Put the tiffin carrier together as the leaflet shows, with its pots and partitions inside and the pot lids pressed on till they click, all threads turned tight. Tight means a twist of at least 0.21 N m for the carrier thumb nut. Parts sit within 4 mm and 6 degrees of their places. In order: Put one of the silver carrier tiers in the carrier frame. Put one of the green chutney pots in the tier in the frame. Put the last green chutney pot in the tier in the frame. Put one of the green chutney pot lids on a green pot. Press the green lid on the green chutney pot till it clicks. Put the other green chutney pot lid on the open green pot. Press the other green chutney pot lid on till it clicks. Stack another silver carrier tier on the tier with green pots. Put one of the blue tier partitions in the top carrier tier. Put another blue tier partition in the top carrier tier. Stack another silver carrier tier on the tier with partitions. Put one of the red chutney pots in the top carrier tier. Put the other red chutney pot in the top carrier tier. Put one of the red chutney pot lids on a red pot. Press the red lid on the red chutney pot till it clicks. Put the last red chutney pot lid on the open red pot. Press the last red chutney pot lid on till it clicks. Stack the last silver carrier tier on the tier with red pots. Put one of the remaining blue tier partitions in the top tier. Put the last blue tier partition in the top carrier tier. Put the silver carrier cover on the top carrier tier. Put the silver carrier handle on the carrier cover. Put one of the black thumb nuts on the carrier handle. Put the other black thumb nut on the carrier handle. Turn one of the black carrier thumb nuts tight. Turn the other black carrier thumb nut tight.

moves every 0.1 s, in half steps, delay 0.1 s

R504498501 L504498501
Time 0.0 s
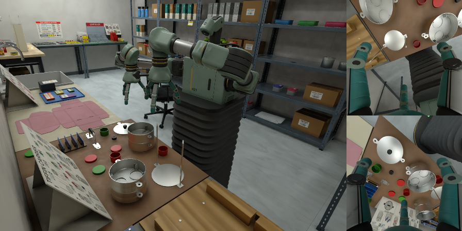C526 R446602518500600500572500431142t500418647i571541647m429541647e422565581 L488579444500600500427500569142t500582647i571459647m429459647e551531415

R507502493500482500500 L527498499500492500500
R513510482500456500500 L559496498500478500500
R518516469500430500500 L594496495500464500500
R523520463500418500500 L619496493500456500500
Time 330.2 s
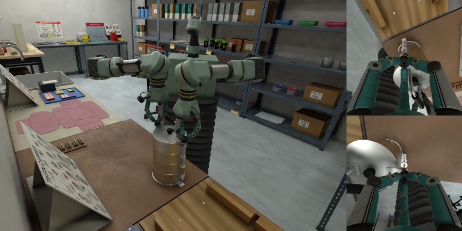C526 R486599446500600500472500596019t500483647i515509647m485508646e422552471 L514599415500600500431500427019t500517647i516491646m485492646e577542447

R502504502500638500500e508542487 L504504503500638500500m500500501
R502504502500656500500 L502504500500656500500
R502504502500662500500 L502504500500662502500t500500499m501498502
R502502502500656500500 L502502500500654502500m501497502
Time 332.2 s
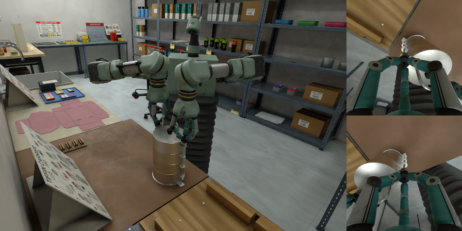C526 R486599447500600500548500588019t500483647i515508646m485510647e423558470 L514599415500600500400500498018t500517646i515491646m485494645e576540448

R502496500500614500500m500499499e508532491 L502496500500614502500t500495498i494504497m506501498
R502490502500558500500 L502492500500556502500i494504497
R502490500500476500500i500502501m500498499 L502490500498476500500i494504497m507501497
R502492502500418500500i500501501 L502492500498418500500t500504502i502499501m499496501
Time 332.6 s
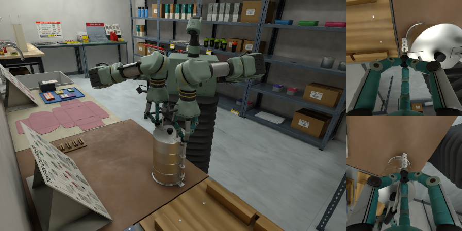C526 R486599446500600500581500559019t500483647i516509646m485509646e423561469 L514599415500600501408500540014t500514645i513493645m486494646e576539448

R501494504500414500500 L502492502498414500500t500505502m499496501e497512495
R503496505500444500500i500499500m500500501 Lt500504502
Lt500501501i502499501m499499501
hold
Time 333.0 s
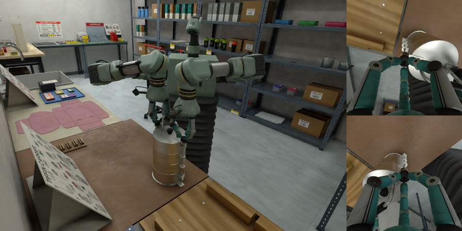C526 R486598446500600500553500585019t500483647i516509647m485508647e423557470 L514598414500600500400500503019t500518647i515491646m485491646e577540448

hold
L502498502500500500500m500501500
R502496502500474500500 L501498504500472500500
R502496502500426500500 L501498504500424500500
R502496502500380500500 L501498504500378500500
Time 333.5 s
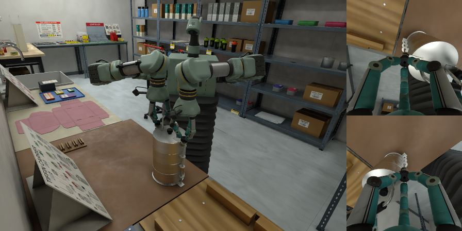C526 R486598446500600500547500588019t500483647i516509647m485508647e423556470 L514598414500600500400500497019t500517647i515491646m484491647e577540448

R502498502500352500500 L502498502500352500500
R502502502500370500500 L504502503500370500500
R502508502500414500500 L504508503500416500500
R502510502500488500500e501516496 L504510503500488500500
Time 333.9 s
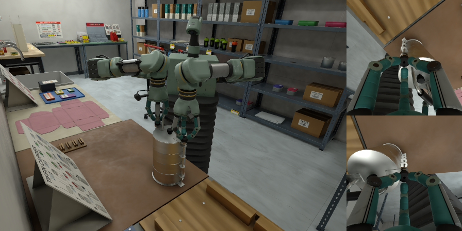C526 R486599446500600500476500597019t500483647i516509647m485508647e422552471 L514599414500600500428500430019t500517647i515491646m484491647e577542447

R502508502498562500500 L502508502500562500500
R502504502500620500500m500501500 L502504502500618500500
R502504502500650500500i499501500 L502504502500650500500
R502504502502660500500 L502504502500660500500t500500499m501499500
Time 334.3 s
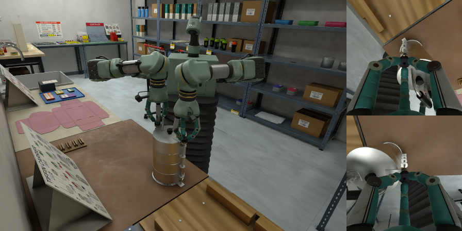C526 R486599446501600500506500600019t500483647i516508647m486509647e422556470 L514599415500600500411500455019t500517647i515491646m484492647e577541447

R502502502500662500500m499500500 L502504502500664500500
R502498502500636500500i498501499 L502500502500636500500
R504492503500590502500m499499500 L504492503500590500500
R504490503502516502500t500499500 L504490503500516500500
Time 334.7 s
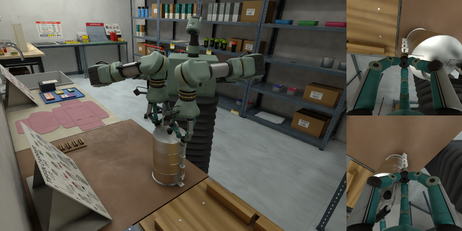C526 R486599446500600500578500563019t500483647i516508647m485510646e423560469 L514600415500600500407500536019t500518646i515491646m484492647e576539448

R504490503502440500500i498501500 L504490503500440500500e498508498
R504494503500382500500i499501500 L504492503500382500500e499516496
R502494502500352500500i501500500 L502496502500352500500t500500501
R501496504500342500500t500501500e497470508 L501496504500342500500
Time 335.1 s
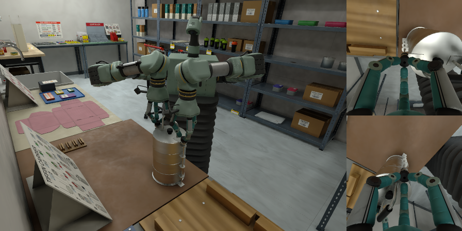C526 R486599446500600500555500583019t500482647i514509646m484509646e423556470 L514598414500600500400500506019t500518646i515491647m485491647e576540448

R502496502500340500500 L501498504500340500500
R502500502500368500500 L503502505500366500500
R502508502498416500500 L504508503500414500500
R502510502498488500500 L504510503500488500500
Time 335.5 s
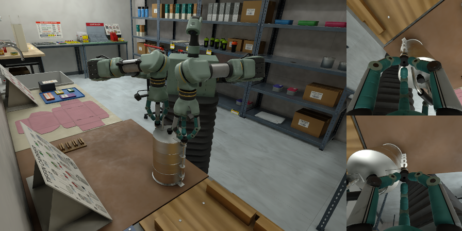C526 R486599446500600500476500597019t500483647i515509646m484509646e422552471 L514599415500600500428500430019t500518647i515491647m485491647e577542447

R502508502500562500500 L502508502500564500500
R502504502500618500500 L502506502498620500500
R502504500500650500500 L502504500498650500500t500500499
R502504500500662500500 L502504500500660500500m499499501
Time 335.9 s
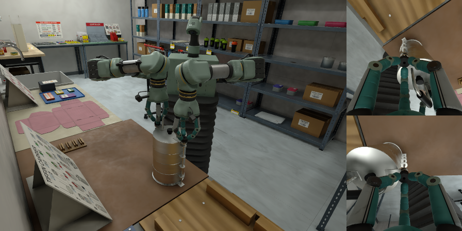C526 R486599447500600500505500600019t500483647i515509646m485509646e422555470 L514599415500600500411500455019t500518647i515491647m485492646e577541448

R502502500500664500500m499500501e511550486 L502504500500662500500
R502500502502636500500 L502500500500636500500t500499500i500501500
R502492502502588500500t500499500i499499501 L502494500500588500500m500498501
R502490502502516500500 L502490502500516500500m500497501
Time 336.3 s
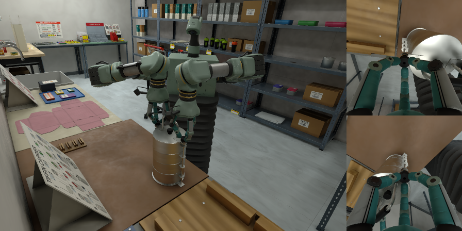C526 R486600446500600500578500563020t500483647i516509646m485509647e424561469 L514599415500600500407500536019t500518646i515490647m485493646e576539448

R502490502500440500500 L502490502500440500500t500499500
R501492504500384500500 L501492504500384500500e499516496
R501494504500352500500 L503494505498352500500m500501500
R503496505500344500500i500500499 L503498505500342500500
